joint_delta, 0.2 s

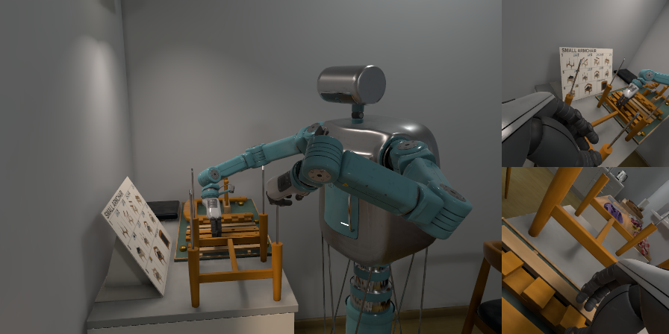R joints 63 58 -65 93 100 -59 -54, 493 -254 817, 0 0 -100, 24 97 0, 33, tips 15 23 124, 24 71 125, 6 71 125. L joints 80 62 -44 83 126 -95 20, 457 286 1110, -58 -58 -57, -80 54 25, 8, tips 15 -35 124, 24 -58 125, 6 -59 125. Torso joints 255. Base. Camera 867 1101 1387, -34 -91 -22, -93 36 -1

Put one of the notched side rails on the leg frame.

R488494498491495510491508t500494500i500505500m500506500 L500500500500500500500499t500500500i500500500m500500500 B500500500
